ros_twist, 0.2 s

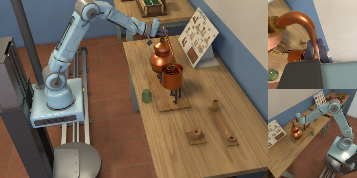R 706 154 356, 94 -17 -30, 26 -22 94, 14. Base. Camera 327 -1340 1176, 9 78 -62, 99 -16 -6

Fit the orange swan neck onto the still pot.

twist: {linear: {x: 0.004, y: 0.003, z: -0.020}, angular: {x: -0.02, y: -0.02, z: 0.00}}
gripper: {position: 0.008}
cmd_vel: {linear: {x: 0.000, y: 0.000}, angular: {z: 0.00}}
